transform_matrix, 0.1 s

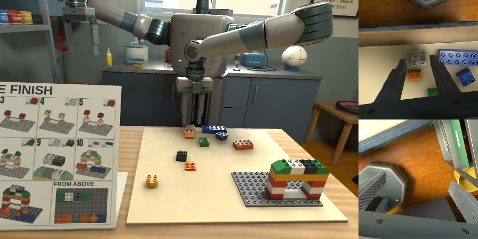R 484 -360 271, 0 0 -100, 0 -100 0, 128. L 452 146 56, 0 0 -100, -57 82 0, 47. Base. Camera 1198 438 399, -83 -39 -39, -44 90 5
right matrix: 1.000 0.000 -0.002 0.484 0.000 -1.000 0.001 -0.360 -0.002 -0.001 -1.000 0.271; gripper: 0.128
left matrix: -0.820 -0.573 0.001 0.452 -0.573 0.820 0.003 0.146 -0.003 0.002 -1.000 0.056; gripper: 0.047
base: 0.000 0.000 0.000

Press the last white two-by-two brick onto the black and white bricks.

right matrix: 1.000 0.000 -0.001 0.484 0.000 -1.000 0.000 -0.360 -0.001 0.000 -1.000 0.271
left matrix: -0.820 -0.573 0.002 0.452 -0.573 0.820 0.003 0.146 -0.003 0.002 -1.000 0.040
